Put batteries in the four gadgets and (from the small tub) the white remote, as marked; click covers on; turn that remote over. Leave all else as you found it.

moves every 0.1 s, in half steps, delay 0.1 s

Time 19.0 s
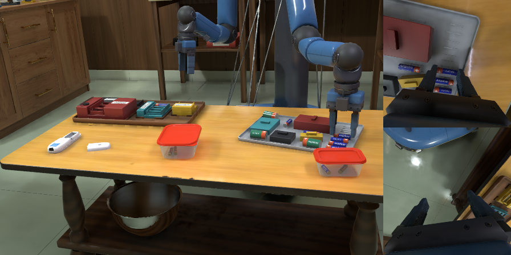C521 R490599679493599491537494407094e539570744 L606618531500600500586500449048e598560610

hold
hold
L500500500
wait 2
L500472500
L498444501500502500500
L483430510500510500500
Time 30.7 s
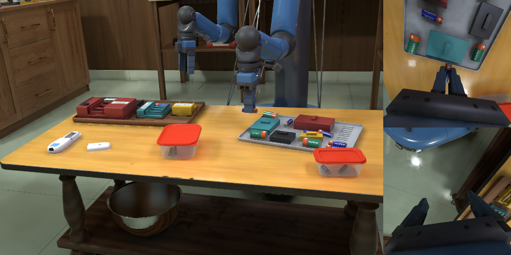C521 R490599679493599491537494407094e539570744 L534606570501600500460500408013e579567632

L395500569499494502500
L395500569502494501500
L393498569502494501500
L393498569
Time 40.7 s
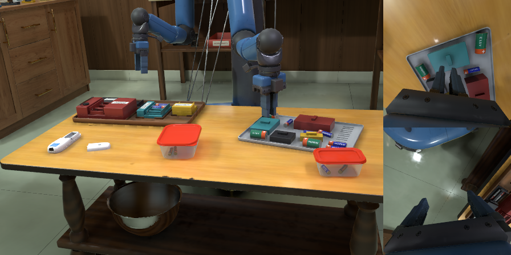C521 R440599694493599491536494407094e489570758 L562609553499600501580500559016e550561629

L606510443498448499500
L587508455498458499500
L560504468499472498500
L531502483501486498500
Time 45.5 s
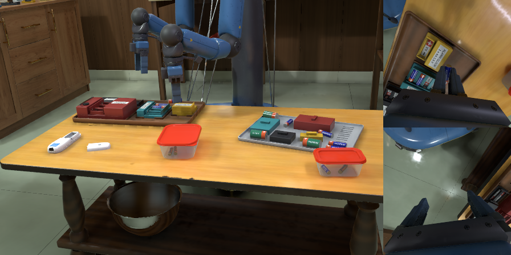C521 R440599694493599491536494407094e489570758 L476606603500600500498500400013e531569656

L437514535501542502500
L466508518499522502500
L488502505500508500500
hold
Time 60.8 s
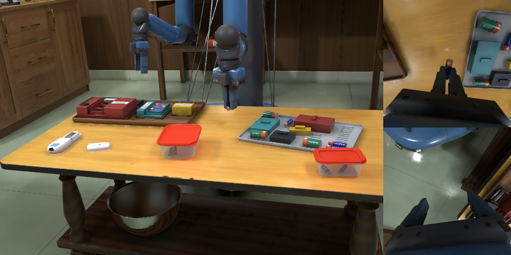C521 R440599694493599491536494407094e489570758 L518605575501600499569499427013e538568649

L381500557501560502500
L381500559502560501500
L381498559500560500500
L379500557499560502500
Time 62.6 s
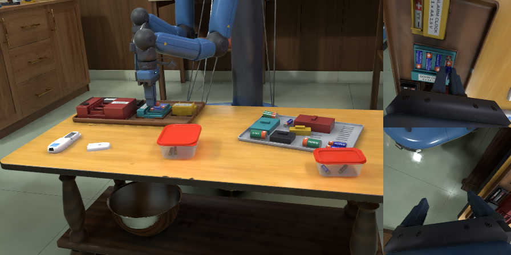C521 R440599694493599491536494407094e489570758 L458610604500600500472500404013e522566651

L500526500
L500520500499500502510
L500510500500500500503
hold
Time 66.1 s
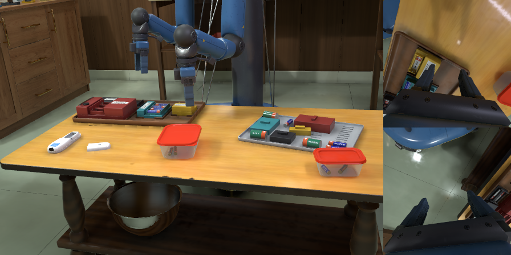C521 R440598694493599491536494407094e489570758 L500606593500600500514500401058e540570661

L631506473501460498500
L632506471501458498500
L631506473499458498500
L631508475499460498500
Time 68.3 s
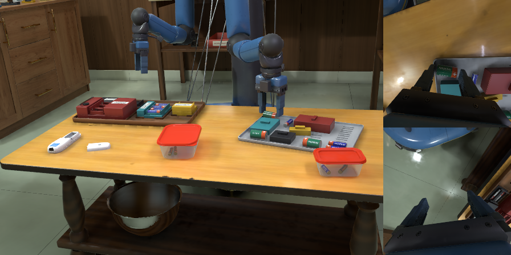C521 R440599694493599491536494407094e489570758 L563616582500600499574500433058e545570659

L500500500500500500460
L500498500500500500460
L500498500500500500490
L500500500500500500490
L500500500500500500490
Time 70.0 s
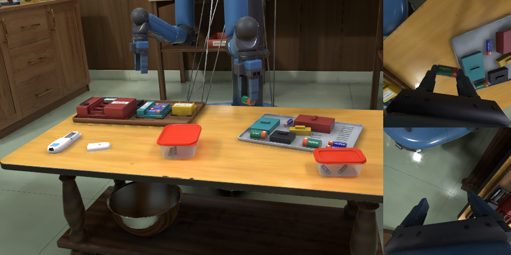C521 R440599694493599491536494407094e489570758 L533601585499600494531494405047e543570664

L370492532496566501500
L371492534496566501500
L372492538498566501500
L373492543498566501500
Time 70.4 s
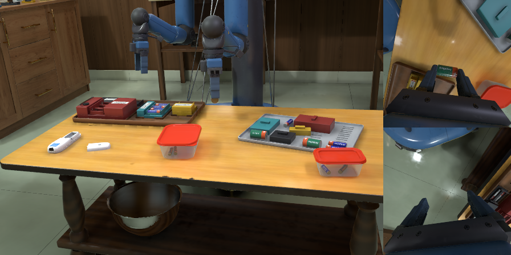C521 R440599694493599491536494407094e489570758 L509600592497600492489491401047e541570664

L375490543498566501500
L373490541498566501500
L370490536498568499500
L371492534500568500500
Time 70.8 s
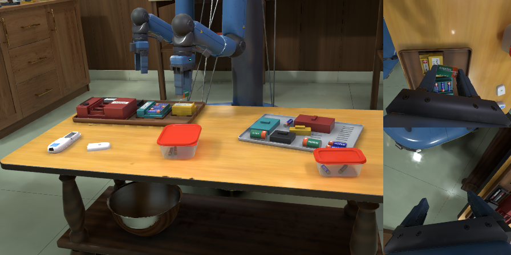C521 R440599694493599491536494407094e489570758 L481598601493599492442490419047e534569658

L370490532501566498500
L368490529501566496500
L368490529502566494500
L370490530504568493500
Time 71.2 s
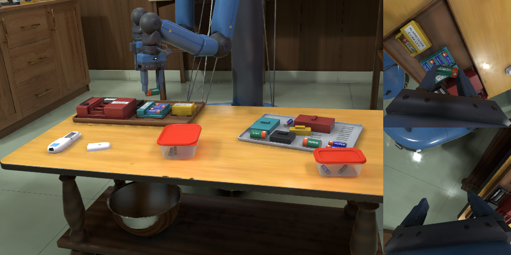C521 R440599694493599491536494407094e489570758 L453596608494600496410493457047e517565650

L370490530505568491500
L371490528504566493500
L377498527501562496500
L390510525500556500500
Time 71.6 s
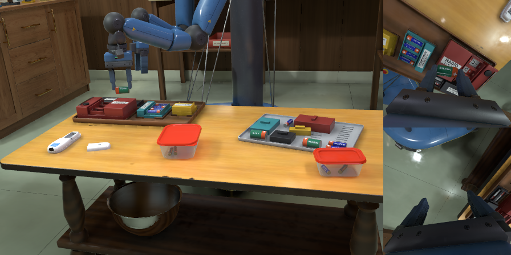C521 R440599694493599491536494407094e489570758 L425594615500600501400500505047e494553646

L427530518499538502500
L467542508499516502500
L491532502
L498510499
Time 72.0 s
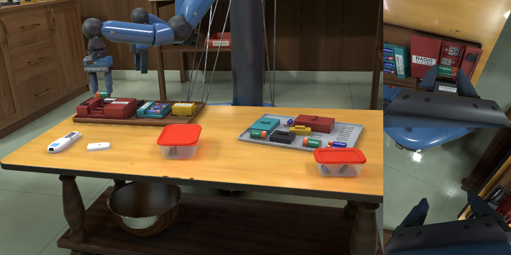C521 R440599694493599491536494407094e489570758 L412601618500600500404500528047e487548646

L500500500500502500500
hold
hold
hold
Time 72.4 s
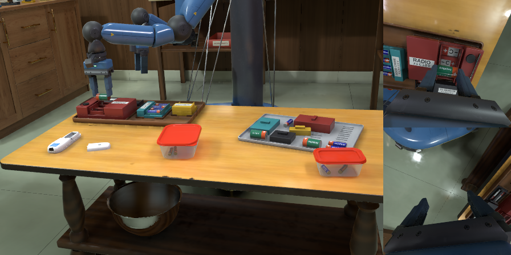C521 R440599694493599491536494407094e489570758 L412601618500600500404500529047e487548646

hold
L497512497
L493524496
L497526497
L500522500500500500510
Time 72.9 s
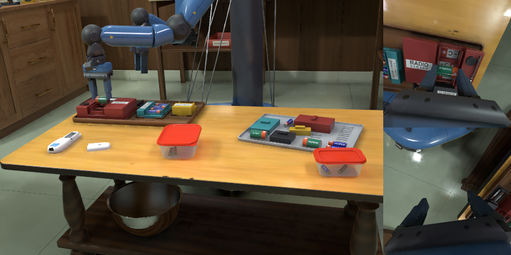C521 R440599694493599491536494407094e489570758 L411606617500600500404500529047e486547645

L500512500499500502504
L500502500
L500498500500500500500
hold
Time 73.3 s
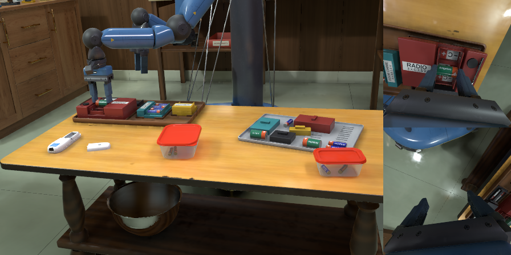C521 R440599694493599491536494407094e489570758 L411607617500600500404500529051e486547645

hold
L502500501
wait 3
L500490500
L500482500500500500469
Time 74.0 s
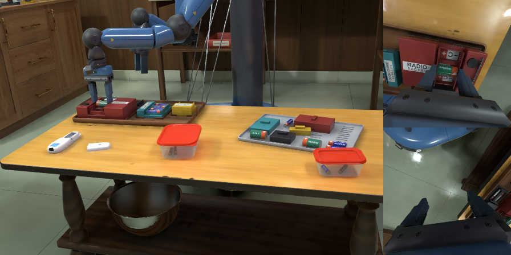C521 R440599694493599491536494407094e489570758 L411607617500600500404500529051e486547645

hold
L499498502
hold
L499502502
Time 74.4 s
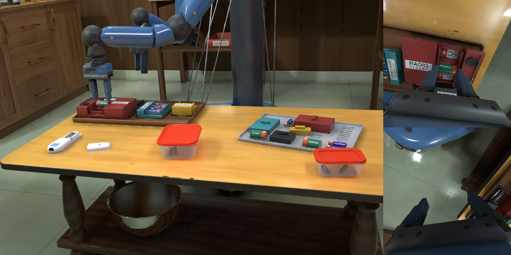C521 R440599694493599491536494407094e489570758 L411605618500600500404500529030e486547645

L499506502
L499514502
L500520500
L502522501
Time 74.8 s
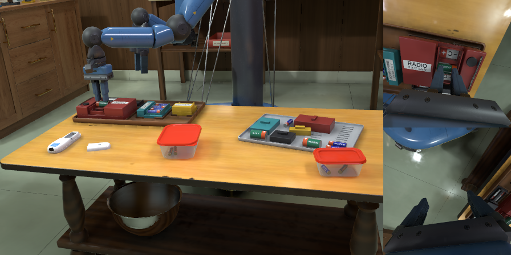C521 R440598694493599491536494407094e489570758 L411607618500600500404500529021e486547645

L502530501
L502534501
L502524501
hold
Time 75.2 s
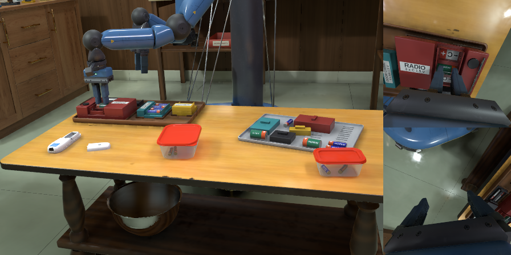C521 R440598694493599491536494407094e489570758 L411609618500600500404500529021e486546645

hold
L502498501
L507470498500498500512
L524444486500492500500
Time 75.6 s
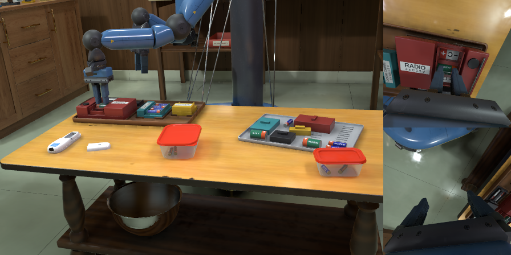C521 R440599694493599491536494407094e489570758 L411606618500600500404500528020e486548646

L551440472500486500500
L580466455500476500500
L603496440500468500500
L614510435500466500500
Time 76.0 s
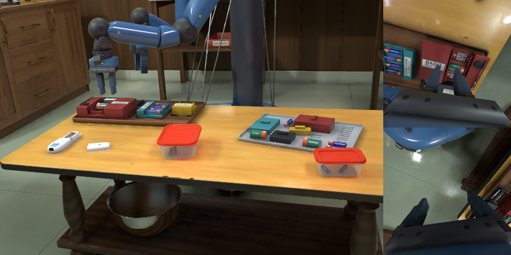C521 R440598694493599491536494407094e489570758 L424598610500600500401500515033e498555644

L614512435500466500500
L614510437500466500500
L614510437501466498500
L614510437501466498500
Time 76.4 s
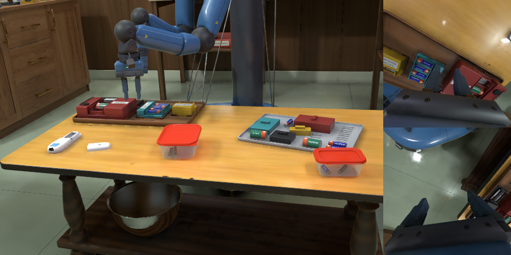C521 R440598694493599491536494407094e489570758 L449601596499600500401499489033e513562643

L614512437501466498500
L614512437501466498500
L613510435498466499500
L613508435498466499500
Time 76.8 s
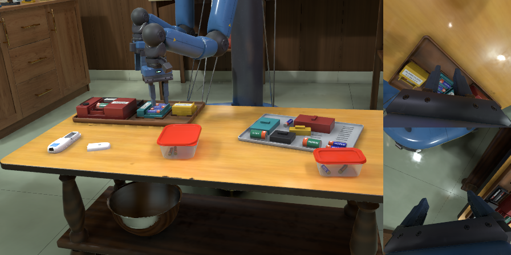C521 R440599694493599491536494407094e489570758 L477603580499600500408499461033e524565642

L614510437501466498500
L612510437501468498500
L612510437499468498500
L613510435499466498500
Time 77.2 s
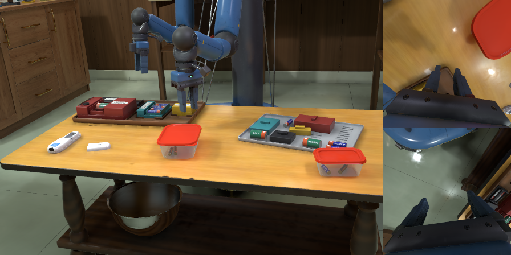C521 R440599694493599491536494407094e489570758 L499605568499600501419500442033e531565638

L613510435498466499500
L613510435500466500500
L613510435501466498500
L613508435499466498500
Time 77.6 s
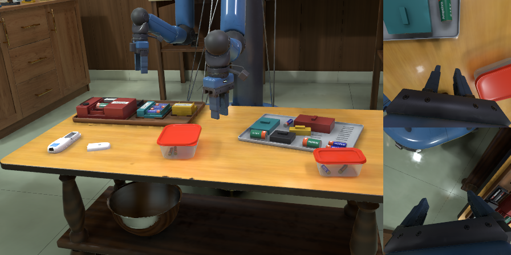C521 R440599694493599491536494407094e489570758 L523608554499600500437500422033e538562630

L608508438498468499500
L586506450498474499500
L561504465499482498500
L532502482
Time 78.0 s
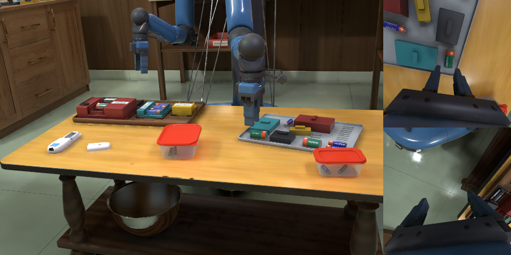C521 R440598694493599491536494407094e489570758 L544610542499600500455500411033e544558621

L510500494500498500500
hold
hold
hold
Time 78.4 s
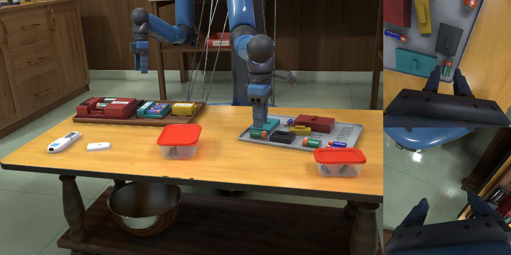C521 R440599694493599491536494407094e489570758 L547610540499600500457500410033e545557620

L496520499
L492542500499500498500
L494544500
L498532499500500500500
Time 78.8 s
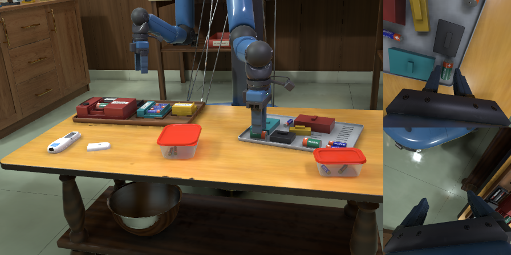C521 R440599694493599491536494407094e489570758 L546617540501600500457500410033e544558621

L500516500
hold
hold
L500498500500500500467
hold
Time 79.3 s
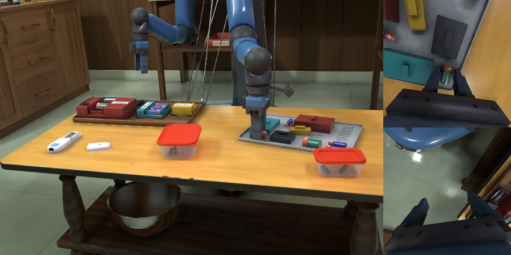C521 R440599694493599491536494407094e489570758 L546619540500600500457500410033e544558620

hold
hold
hold
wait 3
L500470500
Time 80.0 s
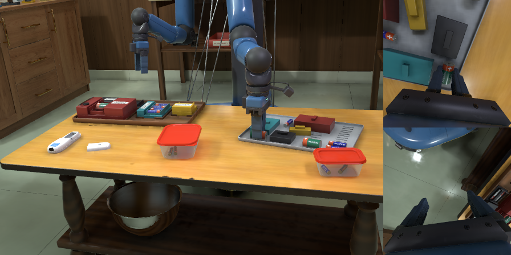C521 R440599694493599491536494407094e489570758 L546619540500600500457500410025e544558620

L495442503
L464436517
L429446535500498500500
L402466549
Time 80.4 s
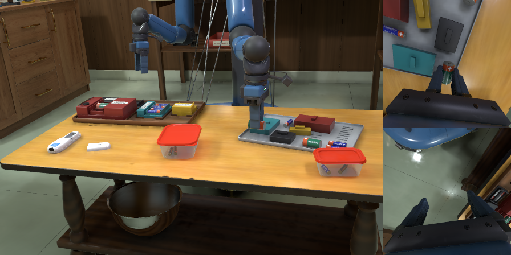C521 R440599694493599491536494407094e489570758 L538606544500600499458499409025e541559624

L388484555502496501500
L383492558502496501500
L383492560502496501500
L383490558500496500500
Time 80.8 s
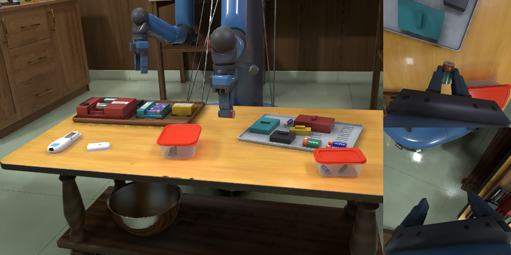C521 R440599694493599491536494407094e489570758 L516604555501600499460500409025e533563632

L381490557500496500500
L381490557501496502500
L381492557501496502500
L381492557500496500500
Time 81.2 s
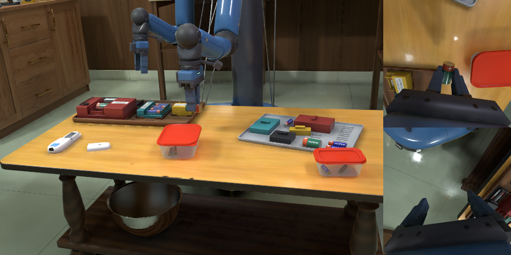C521 R440599694493599491536494407094e489570758 L491602568501600500462500407025e526563637

L383490558500496500500
L381490557501496502500
L381490557501496502500
L381490557500496500500
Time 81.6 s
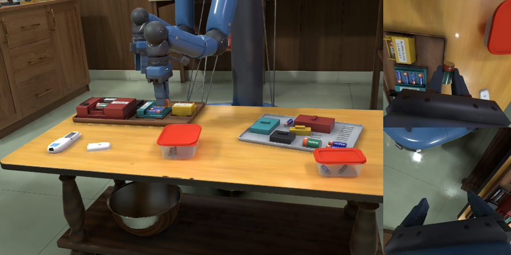C521 R440599694493599491536494407094e489570758 L465600581501600500465500406025e515561638

L381490557500496500500
L384490556499496502500
L384488556499496502500
L381488557
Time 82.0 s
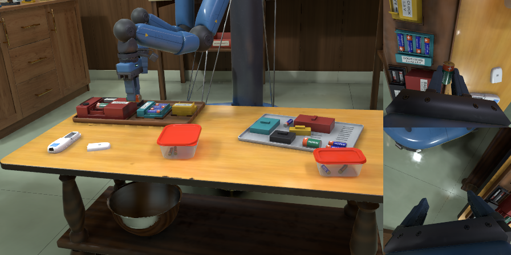C521 R440599694493599491536494407094e489570758 L439598594501600499468500405025e501555639

L383490558502496501500
L389500553
L401510546499496502500
L438528531
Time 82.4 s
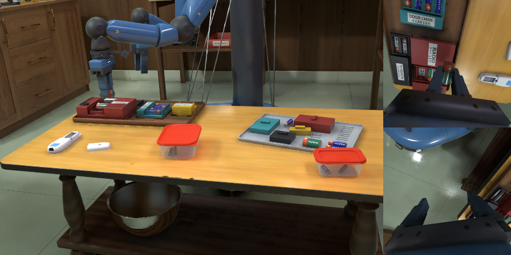C521 R440599694493599491536494407094e489570758 L414597606501600500471500404025e484543640

L472542513
L493532502
hold
hold
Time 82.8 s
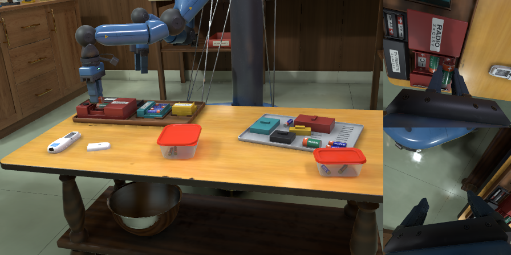C521 R440599694493599491536494407094e489570758 L408604609500600500472500404025e482541641

hold
hold
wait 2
L500514500501500502500
L500528500501500504500
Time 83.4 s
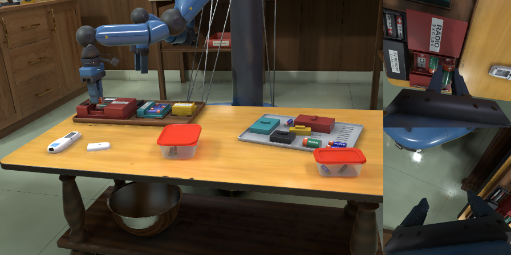C521 R440599694493599491536494407094e489570758 L408604609500600500471500404025e482541640

L501530498501500504500
L500522500501500502510
L500510500500500500504
L500502500
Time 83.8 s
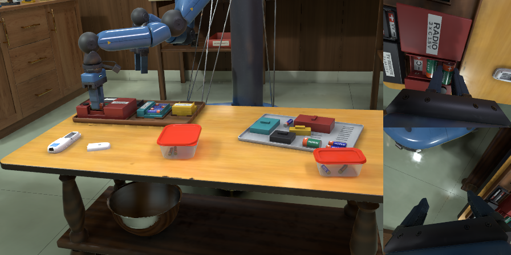C521 R440599694493599491536494407094e489570758 L408610609498600501471500404025e482542640

hold
hold
hold
hold
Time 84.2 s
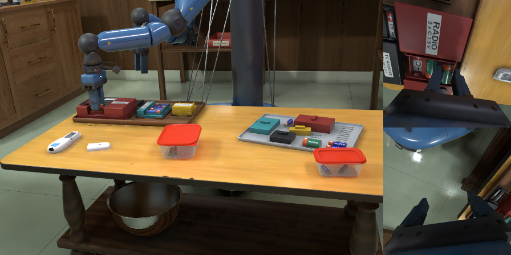C521 R440599694493599491536494407094e489570758 L408610609498600500471500404029e482542640

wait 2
L500490500
L500480500
L500476500
L499478498
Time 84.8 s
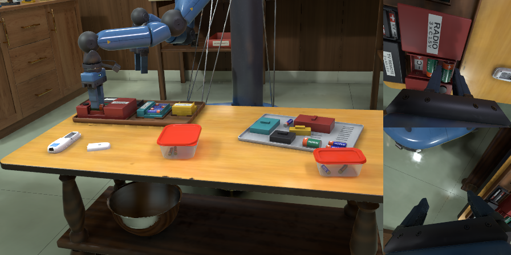C521 R440599694493599491536494407094e489570758 L408607609498600500471500404029e483542640

L496486482501500498500
L494494469499500496500
L494506476
L498516491
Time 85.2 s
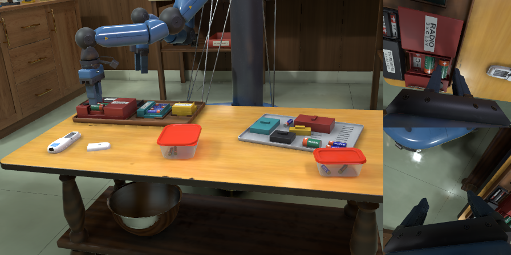C521 R440599694493599491536494407094e489570758 L407605605500600500471500404029e479537637

L500520500
L499522502
L500528500
L500526500
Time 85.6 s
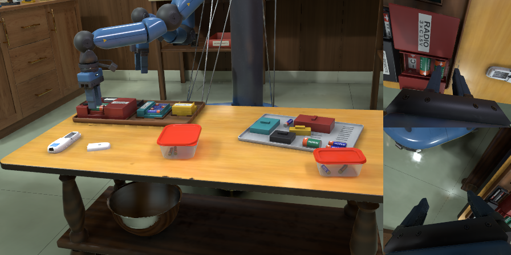C521 R440598694493599491536494407094e489570758 L407609604500600500471500404029e478536637

L502524501
hold
hold
L502496501
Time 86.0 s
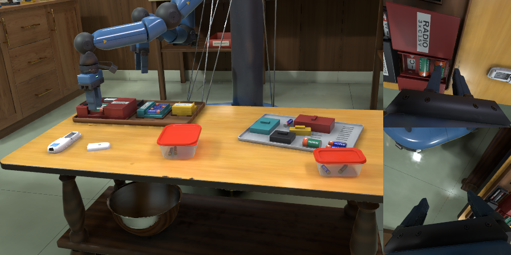C521 R440598694493599491536494407094e489570758 L407609604500600501471501404029e478535636

L504468499498500501529
L526444495498502501500
L559440489
L592468479500504500500
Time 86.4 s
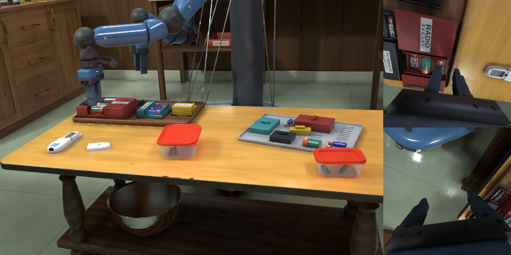C521 R440599694493599491536494407094e489570758 L411601603500600500471500404029e485544638

L617496473500506500500
L628510470501508498500
L630510470501508498500
L630510470500506500500
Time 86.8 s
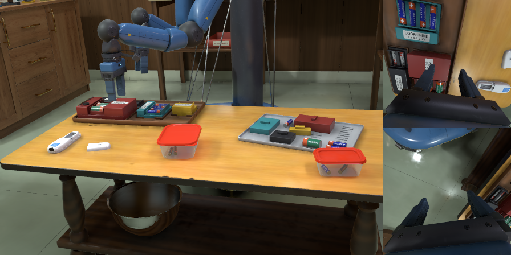C521 R440599694493599491536494407094e489570758 L436599597500600500466500406058e505557641

L630512470500506500500
L630512470501508498500
L630510470501508498500
L629510472501506498500
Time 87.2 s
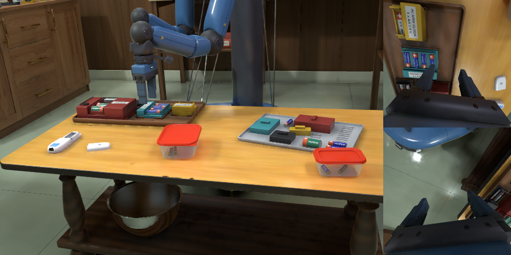C521 R440599694493599491536494407094e489570758 L467602590499600500461500408058e522565645

L629510472501506498500
L630510470501506498500
L630510470500506500500
L630510470498506499500
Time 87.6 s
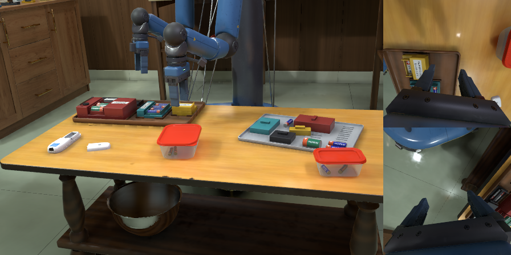C521 R440599694493599491536494407094e489570758 L496604583499600501457500410058e534568650

L628510470499508498500
L628510470501508498500
L630508470501506498500
L630508470499506498500
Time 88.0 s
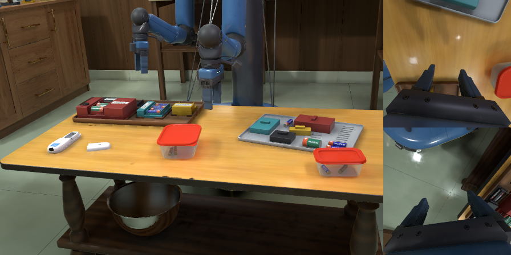C521 R440599694493599491536494407094e489570758 L520606578499600500453500412058e540569652

L630508470499506498500
L630510470501506498500
L630512468500508500500
L629512468500508500500
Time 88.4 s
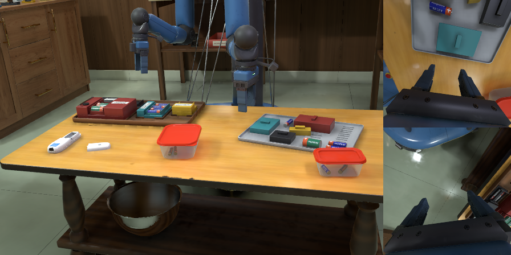C521 R440599694493599491536494407094e489570758 L548608571499600500449500414058e545568647

L624514471501506498500
L601512477499504498500
L573510484499504498500
L537504491
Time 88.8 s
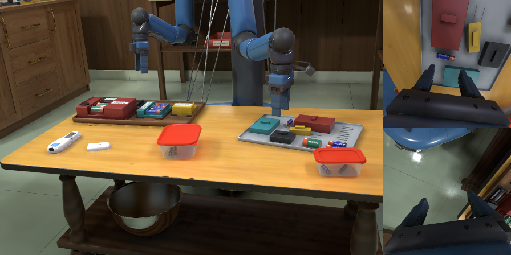C521 R440599694493599491536494407094e489570758 L571610565499600500445500416058e551566640

L511500497
hold
hold
hold
L499518502
